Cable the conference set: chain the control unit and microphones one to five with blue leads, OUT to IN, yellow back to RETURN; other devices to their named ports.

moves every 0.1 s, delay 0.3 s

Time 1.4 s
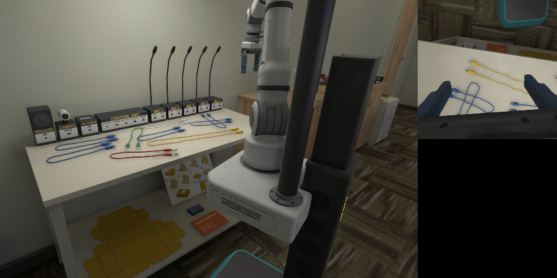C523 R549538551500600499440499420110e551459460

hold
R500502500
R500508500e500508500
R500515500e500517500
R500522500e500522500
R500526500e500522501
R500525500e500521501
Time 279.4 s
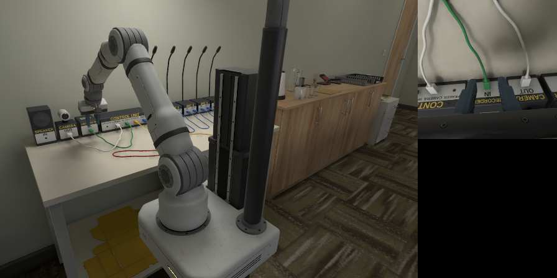C523 R363601525473590533423500436032e439508446

hold
R511501497500508500495
R525502495500516500500
R539501494500524500500
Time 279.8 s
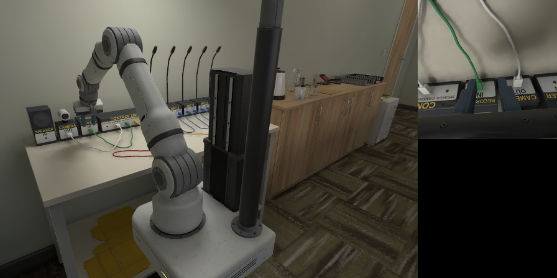C523 R363601524473590533422500437032e437508444

R547503493500530500500
R551504492500533500500
R552503491499534500500
R552503491499534500500
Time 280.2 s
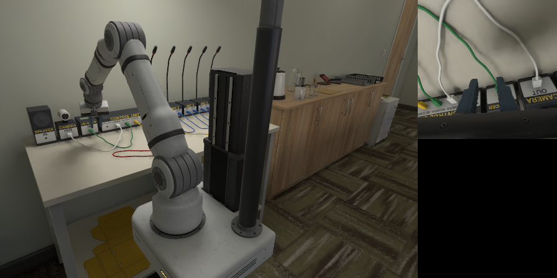C523 R378602522485590540406500465027e443502440

R552504491500534499500
R553504492500534499500
R552503492499534500500
R553504491499534500500
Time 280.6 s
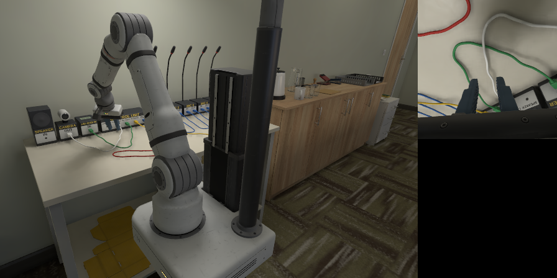C523 R400604519506590542401499514027e449498436

R553504491500534500500
R552503491500534500500
R552503492499534500500
R552504492499534500500
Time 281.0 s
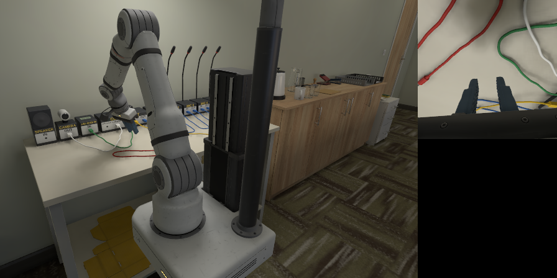C523 R423605516525591534420499560027e454496436

R552504492500533499500
R550505491500532499500
R545508492500529500500
R531512495500520500500
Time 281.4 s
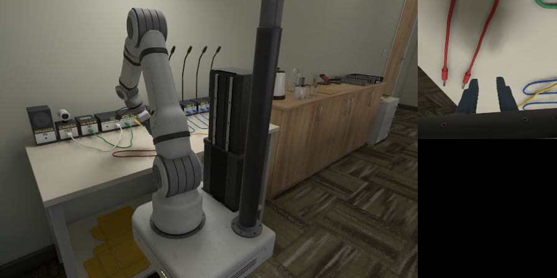C523 R449607512539591515465500594027e459496438

R516515497500511500500
R505510499
R501503500
hold
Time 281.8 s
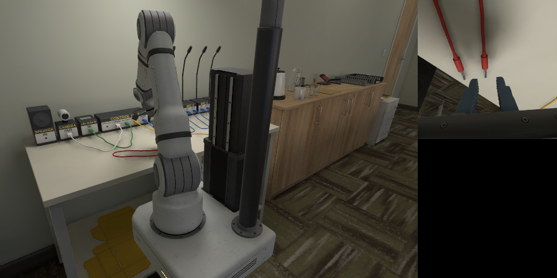C523 R460612510542591504491500600027e463497443

R500500500
hold
hold
R500508499499501500500
R500516498499502500500
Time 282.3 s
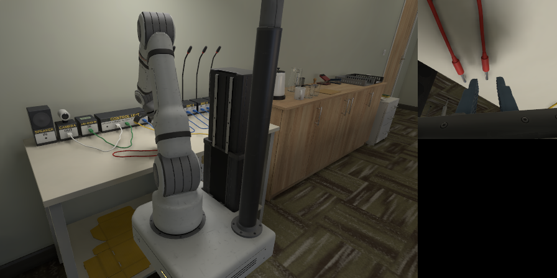C523 R460612510542591505490499600027e463497443

R500519498
R500517499
R500516500
R500514500
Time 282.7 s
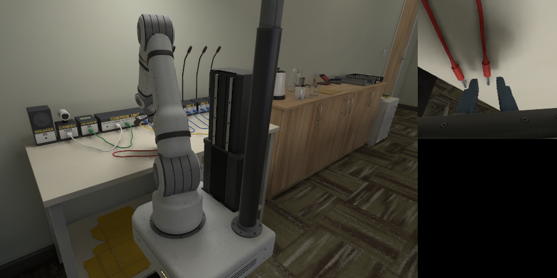C523 R460619510542591503492500600027e462499447

R500508500
hold
hold
R500500500500500500473
